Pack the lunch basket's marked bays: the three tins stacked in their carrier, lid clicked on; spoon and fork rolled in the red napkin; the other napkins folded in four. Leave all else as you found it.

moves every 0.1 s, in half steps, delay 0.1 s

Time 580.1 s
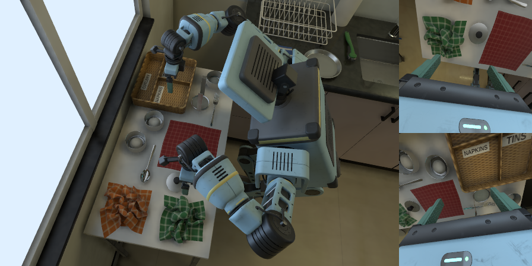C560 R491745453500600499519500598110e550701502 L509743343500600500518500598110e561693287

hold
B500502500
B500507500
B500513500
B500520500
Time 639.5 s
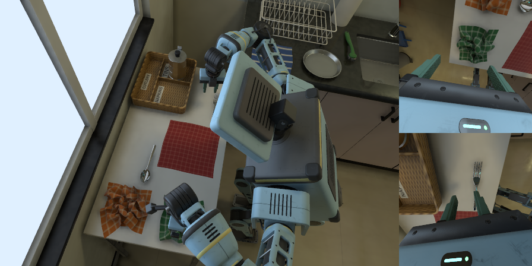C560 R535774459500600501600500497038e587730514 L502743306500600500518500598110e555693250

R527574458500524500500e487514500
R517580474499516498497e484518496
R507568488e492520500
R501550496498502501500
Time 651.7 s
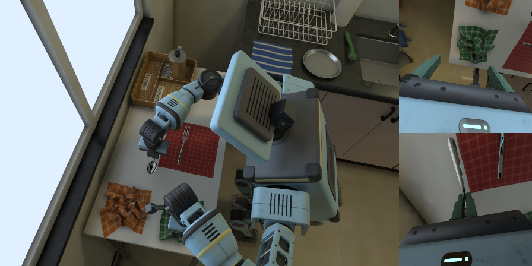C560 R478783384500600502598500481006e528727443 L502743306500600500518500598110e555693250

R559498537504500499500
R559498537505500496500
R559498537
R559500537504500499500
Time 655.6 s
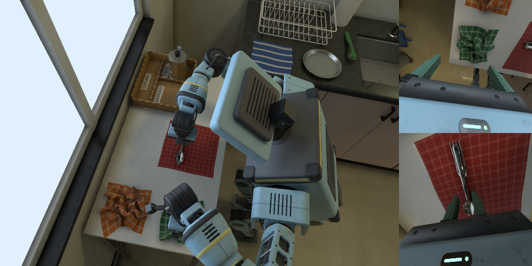C560 R503783400501600509598500481030e534723466 L502743306500600500518500598110e555693250

R478492559494500500500
R477502563494500502500
R477504563496500501500
R476506561496500501500
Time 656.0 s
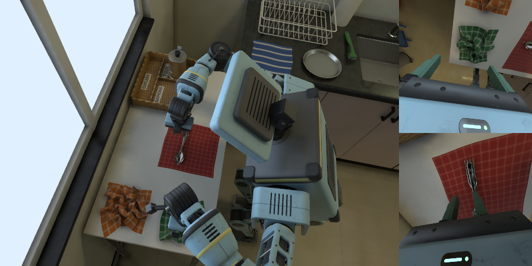C560 R498781413501600504598500481033e539725477 L502743306500600500518500598110e555693250

R477506563494500502500
R476508561494500502503
R481524549
R486540536498500501500
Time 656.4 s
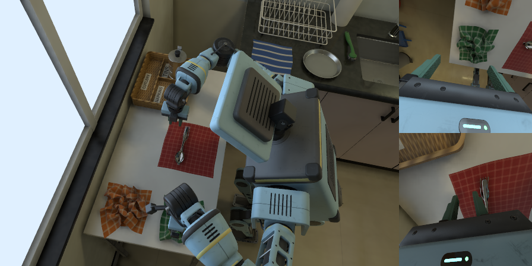C560 R493783426500600501598500481036e544728484 L502743306500600500518500598110e555693250

R493542519
R498534507
R500518500
hold
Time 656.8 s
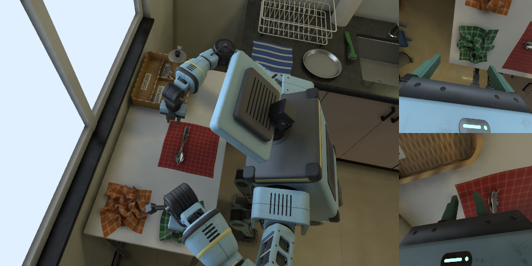C560 R492791430500600500598500481036e544732486 L502743306500600500518500598110e555693250

hold
R500500500
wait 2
L499500496
L500500492502498501500
L500500487507498502500
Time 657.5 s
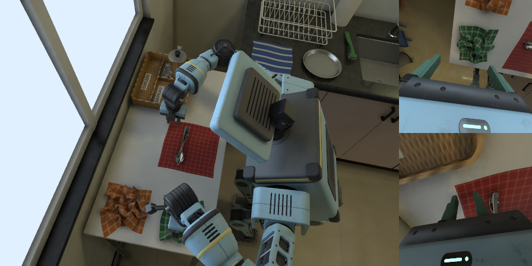C560 R492791430500600500598500481036e544732486 L502743305500600500518500598110e555693249

L499500484507498502500e518512482
L501500481509498502500e520512484
Re499492498 L501500481509498503500e523518479
L499502477512498505500e522526475
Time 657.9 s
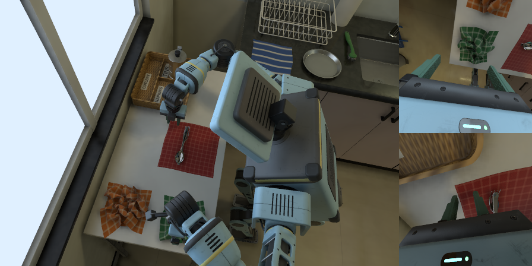C560 R492792430500600500598500481036e544732486 L502743302498600507516494598110e559697245

L499504475514498504500e523530472
L499506477516498504500e524536470
L500508479518500505500e522544470
L501510481520502504500e522548470
